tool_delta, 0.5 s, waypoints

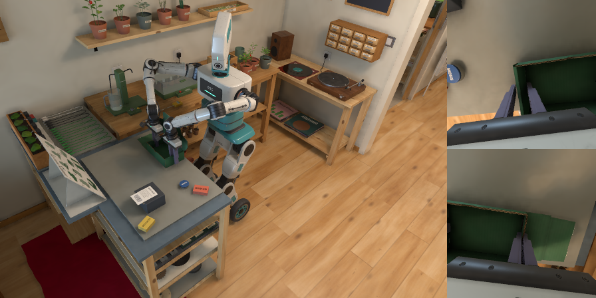R -371 1280 1585, 0 100 -1, -65 0 76, 3. L -235 1270 1427, 5 100 -5, -65 7 75, 30. Base. Camera 1307, 3 63 77, 100 -5 0

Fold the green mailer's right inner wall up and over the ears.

R500501501500500500497 L501499493500500500499
